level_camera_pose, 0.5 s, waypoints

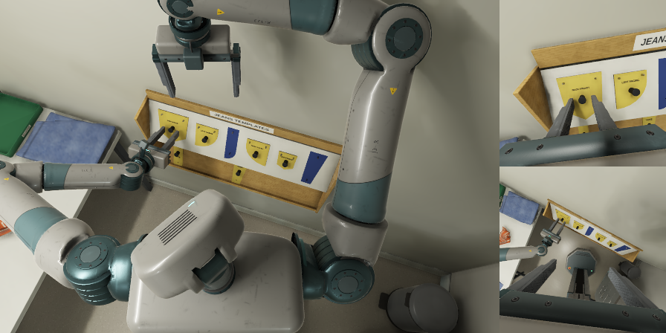R -100 642 455, 0 100 0, 100 0 1, 128. L -290 1119 609, 28 47 84, 95 0 -32, 43. Camera 2142, 0 92 39, 100 0 0
R475660364500600500600500501128 L428780402528547584595500468043

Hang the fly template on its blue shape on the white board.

R475661364 L422783390528547584590457494043
